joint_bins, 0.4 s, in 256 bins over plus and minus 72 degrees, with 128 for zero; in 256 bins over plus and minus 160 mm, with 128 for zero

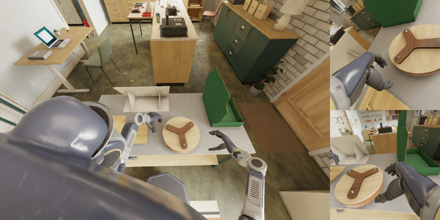R joints 70 9 -69 79 71 -60 -31, 469 -74 155, -13 69 -71, 94 32 15, 88, tips 15 -4 125, 21 98 125, 4 99 125, -12 99 122, -28 98 106. L joints -12 -17 35 108 31 -61 -32, 388 283 146, 1 -5 -100, -99 13 -2, 52, tips 15 -13 125, 23 -80 125, 6 -80 125, -10 -40 66, -21 -39 60. Torso joints 775. Base. Head 32 54. Camera 118 40 827, 49 31 -82, 53 -85 -1

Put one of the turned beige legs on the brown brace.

100 136 126 112 143 152 125 232 128 128 128 128 128 128 128 128 128 128 128 128 128 128 128 141 148 167 123 143 84 74 138 128 128 128 128 128 128 128 128 128 128 128 128 128 128 128 128 128 128 128 128 128
